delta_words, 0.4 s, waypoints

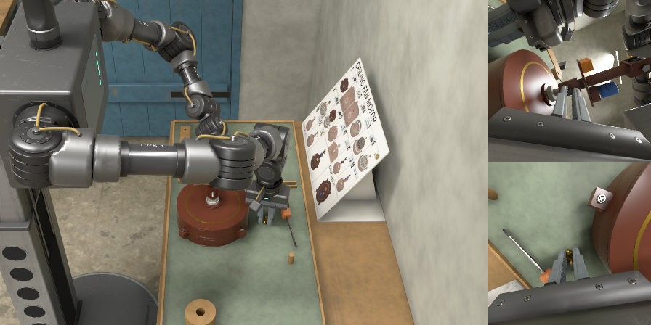R 103 1266 1121, 0 100 0, -98 0 19, 14. L -41 1163 1159, 5 0 -100, -55 -83 -3, 10. Base. Camera 1294, 2 69 73, 100 -4 0

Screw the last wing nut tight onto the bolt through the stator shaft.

R right 2 up 20 near 5 tipaway 3 ccw 6 close 14 L right 0 tipleft 4 close 10
